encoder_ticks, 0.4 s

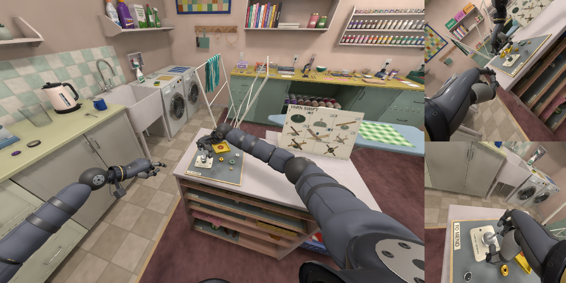R joints 58 31 -59 75 58 -57 16, 667 -141 84, -5 12 -99, 92 39 0, 30, tips 16 16 107, 16 78 108, 6 43 74, -10 39 65, -22 39 58. L joints 43 43 -52 95 80 -39 -25, 585 114 99, 20 -29 -94, -54 77 -35, 0, tips 33 -78 95, 29 -109 121, 6 -40 64, -9 -37 59, -22 -37 54. Torso joints 788. Base. Head -17 40. Camera 132 -25 629, 73 -23 -64, -29 -96 0
2708,2405,1373,2904,2712,1405,2226,30,16,16,107,16,78,108,6,43,74,-10,39,65,-22,39,58,2542,2542,1453,3126,2954,1599,1762,0,33,-78,95,29,-109,121,6,-40,64,-9,-37,59,-22,-37,54,788,0,0,2048,1854,2503

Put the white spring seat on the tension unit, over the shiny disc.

2748,2417,1387,2937,2730,1347,2242,30,16,16,107,16,78,108,6,43,74,-10,40,66,-22,39,59,2542,2542,1452,3126,2954,1598,1762,0,33,-79,95,29,-110,122,6,-40,64,-9,-37,59,-22,-38,54,788,0,0,2048,1855,2503
